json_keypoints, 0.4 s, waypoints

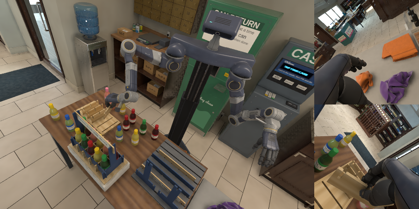R 375 -519 238, -17 -25 -95, 3 -97 25, 0, tips 15 39 125, 24 54 125, 6 55 126, -10 43 56, -22 42 51. L 423 410 347, 24 1 -97, -97 -4 -24, 96, tips 15 12 123, 21 -106 124, 4 -106 125, -13 -107 122, -28 -104 102. Base. Camera 1028 -67 1013, -72 -14 -67, -33 93 15
{"right": {"points": [395.2, -488.8, 352.6, 374.9, -508.9, 235.6, 375.5, -528.6, 240.7], "thumb": [14.7, 39.2, 124.8], "index": [24.2, 54.5, 125.5], "middle": [5.7, 54.6, 125.6], "ring": [-10.1, 43.4, 55.6], "little": [-21.8, 41.6, 50.7]}, "left": {"points": [394.4, 408.4, 463.8, 367.2, 407.4, 333.3, 479.7, 411.7, 361.4], "thumb": [15.0, 12.0, 123.1], "index": [21.1, -105.7, 124.2], "middle": [4.0, -106.2, 125.3], "ring": [-12.5, -106.9, 121.5], "little": [-28.1, -104.4, 102.2]}, "base": [0.0, 0.0, 0.000]}

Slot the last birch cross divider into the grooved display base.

{"right": {"points": [381.4, -544.5, 278.8, 356.9, -566.9, 163.0, 353.8, -585.7, 169.0], "thumb": [16.2, 54.0, 119.2], "index": [22.4, 46.8, 122.5], "middle": [5.5, 47.8, 122.0], "ring": [-10.4, 42.8, 55.7], "little": [-21.4, 41.6, 50.7]}, "left": {"points": [394.7, 407.9, 463.9, 367.4, 407.0, 333.5, 479.9, 411.3, 361.5]}}
